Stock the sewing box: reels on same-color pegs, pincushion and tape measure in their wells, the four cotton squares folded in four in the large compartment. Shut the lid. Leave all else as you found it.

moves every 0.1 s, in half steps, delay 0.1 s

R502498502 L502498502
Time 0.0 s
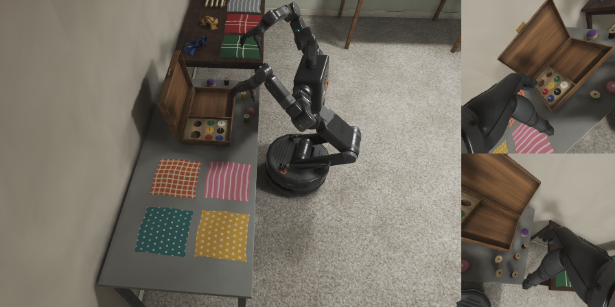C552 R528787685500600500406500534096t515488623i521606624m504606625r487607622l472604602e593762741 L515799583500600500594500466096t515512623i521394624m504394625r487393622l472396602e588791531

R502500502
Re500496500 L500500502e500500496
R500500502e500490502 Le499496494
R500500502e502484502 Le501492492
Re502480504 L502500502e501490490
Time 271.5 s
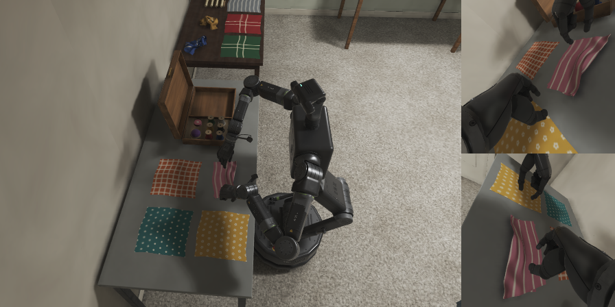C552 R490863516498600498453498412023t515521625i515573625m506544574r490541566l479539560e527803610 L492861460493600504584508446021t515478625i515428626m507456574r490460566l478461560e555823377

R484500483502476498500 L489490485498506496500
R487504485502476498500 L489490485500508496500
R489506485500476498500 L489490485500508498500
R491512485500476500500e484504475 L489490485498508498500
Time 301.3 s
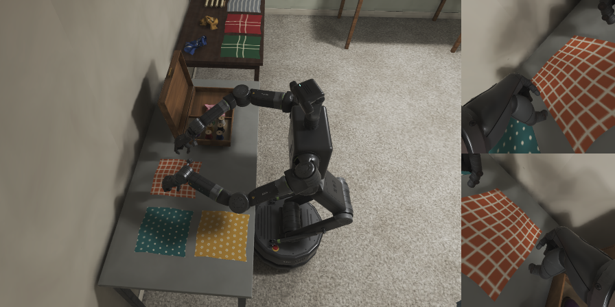C552 R424867537501600500400501492023t515520625i515573625m506544574r490540566l479539559e512803582 L416871481502600500596499470023t515480625i515426626m507456574r490460566l478461560e507825437

R481554490500500502500 L494542505
R489546493 L500536502
R496532496 L502524500
R500518500 L504514500
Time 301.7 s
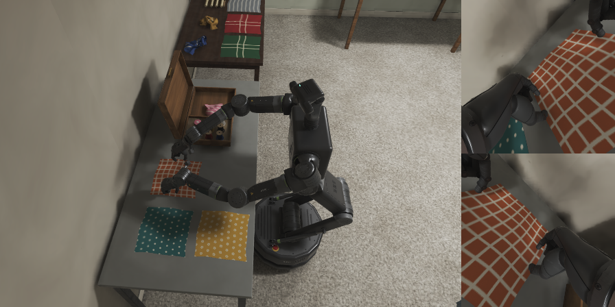C552 R420879535501600500400501492023t515520625i515573625m506544574r490541566l479539559e511810574 L414879482502600500596498471023t515480625i515426626m507456574r490460566l478461560e507826441

R502508500
R502502502
hold
L502498500
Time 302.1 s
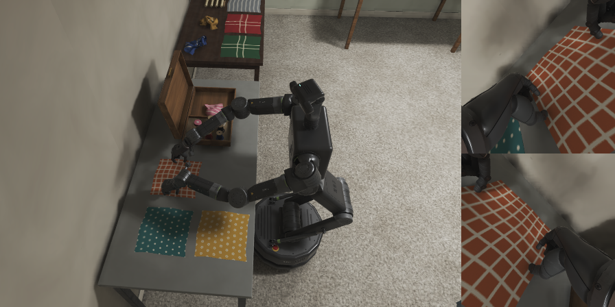C552 R420880535500600500400500492023t515520625i515573625m506544574r490540566l479539559e511811574 L414880482502600500596498471023t515480625i515426626m507456574r490460566l478461560e507827441

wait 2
L502496502
hold
R504496500
hold
R504496502
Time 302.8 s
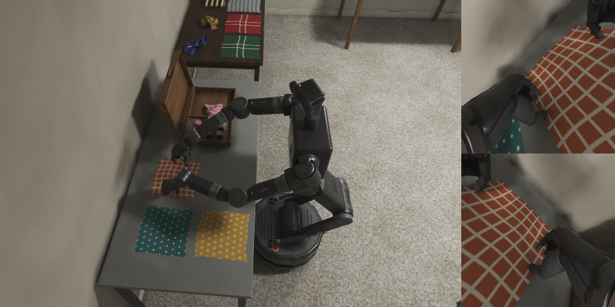C552 R420880535500600500400500492023t515520625i515573625m506544574r490541566l479539559e511810574 L414881482502600500596498471023t515480625i515426626m507456574r490460566l478461560e507827441

hold
hold
hold
R502500500
R502502500 L504500500
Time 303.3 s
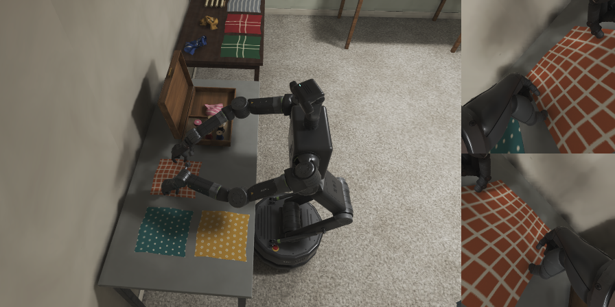C552 R420880535500600500400500492023t515520625i515573625m506544574r490540566l479539559e511810574 L414881482502600500596498471023t515480625i515426626m507456574r490460566l478461560e507827441

R504504500 L504504500
R504504500 L502504500
R504504500 L502504500
R502504500 L502504500
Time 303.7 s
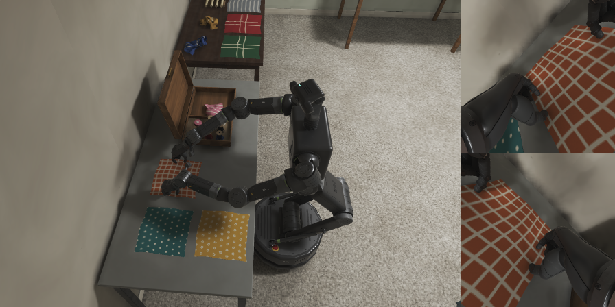C552 R420881535500600500400500492023t515520625i515573625m506544574r490540566l479539559e511811574 L414881482501600500596499471023t515480625i515427626m507456574r490460566l478461560e507827442

R502506500 L504504500
R502508500 L504506500
Rt501500500
hold
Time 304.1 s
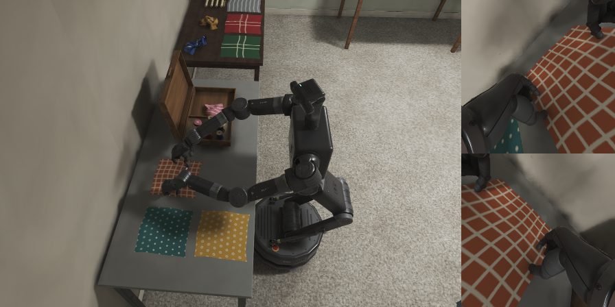C552 R420882535500600500400500492024t514520625i515573625m506544574r490541566l479539559e511812573 L414881482501600500596499471023t515479625i515427626m507456574r490460566l478461560e507827442

hold
R504506500
hold
Li499500500
hold
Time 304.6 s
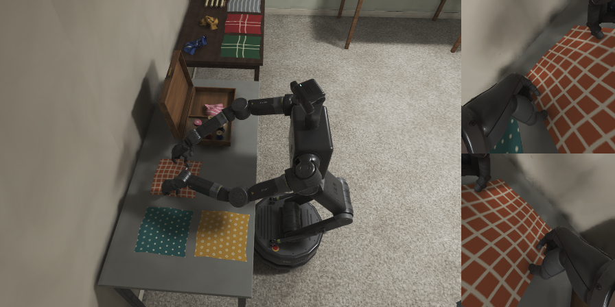C552 R420882535500600500400500492023t515520624i515573625m506544574r490540566l479539559e511812573 L414882483501600500596499471023t515480625i514427625m507456574r490460566l478461560e507827442

Rt502501500
hold
Rt501503500i499498500 Lt500496500i500503500
Rt501505500i500495500 Lt500494500i500505500
R502504500 L504504498498500500500t500494500
R502504502500500498500t500505500i500494500 Lt501494500i501506500
Rt500505500i500494500 L504504498t501494500i501506500
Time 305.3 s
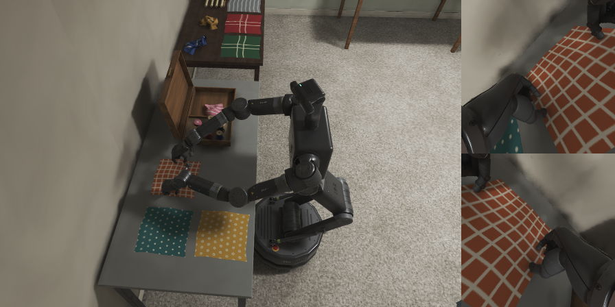C552 R420881535501600500400501492017t515525624i515569626m506544574r490540566l479539559e511812573 L414881482500600500596500471015t515473625i515432626m507456574r490460566l478461560e508827442

Rt500505500i500494500 Lt500494500i500506500
Rt500505500i501493500 Lt500495500i500506500
Rt500504500i501492500 Lt500494500i501506500
Rt500504500i501492499 Lt500494500i501507500
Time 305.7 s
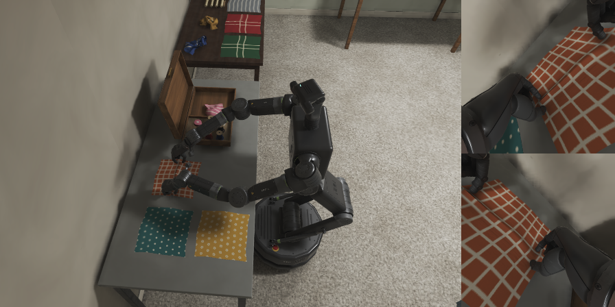C552 R419881535500600500400500492009t515530625i515565626m506544574r490540566l479539559e511811573 L414881483500600500596500471006t515468625i515437626m507456574r490460566l478461560e508827442

Rt500504500i501491499 L504504498t500494500i501507500
Rt500504500i501492499 Lt500494499i501507499
Rt499505500 Lt500494499i501508499
Rt499505500i500494500 Lt500494499
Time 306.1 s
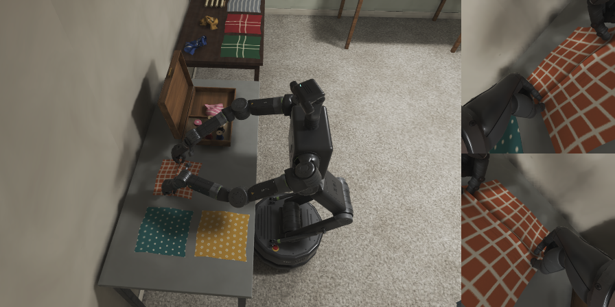C552 R419881535500600500400500492002t515534625i516557626m506544574r490540566l479539559e511811573 L414881483500600500596500471000t515461624i517445626m507456574r490460566l478461560e508827442

Rt500506500i500494500 Lt500496500i500505500
Rt500507500i501493499 Lt500494500i500501500
Rt500506499i501492498 Lt500493499
Rt501515495i503485495m500500499r500500499l500500499 Lt500496499i500505499
